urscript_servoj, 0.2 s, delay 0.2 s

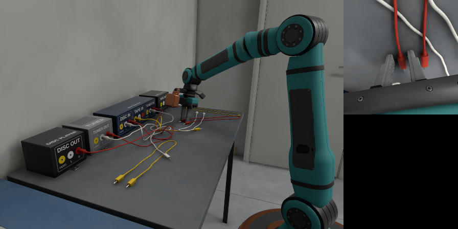R joints 40 7 107 12 66 -97, 581 -375 814, 12 15 -98, -79 62 -1, 26. Camera 361 769 1198, 24 -93 -29, -97 -25 1
servoj([0.6906, 0.1254, 1.8761, 0.2110, 1.1433, -1.6863])
rq_move(195)

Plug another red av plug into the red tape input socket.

servoj([0.6853, 0.1214, 1.8803, 0.2376, 1.1382, -1.6559])
